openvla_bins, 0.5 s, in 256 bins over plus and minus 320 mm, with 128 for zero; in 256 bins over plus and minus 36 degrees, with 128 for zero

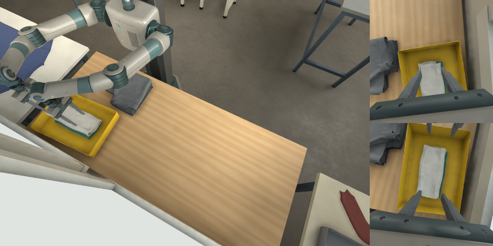R -806 -109 1116, 17 44 88, -41 84 -34, 65. L -611 -27 1082, 16 44 88, -41 84 -35, 64. Base. Camera 1986, 1 -38 -92

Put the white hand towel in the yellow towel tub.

138 112 121 129 127 129 202 138 112 121 128 128 128 191 128 128 128
